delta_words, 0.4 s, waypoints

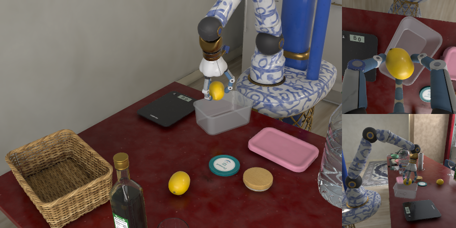R 122 651 1198, 10 97 23, 43 16 -89, 60, tips 0 -40 146, 32 19 147, -32 19 147. Camera 786, -3 53 85, 100 5 0

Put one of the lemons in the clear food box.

R right 51 down 1 away 6 tipaway 2 ccw 1 tipright 2 close 14t500512497i485491495m515491495
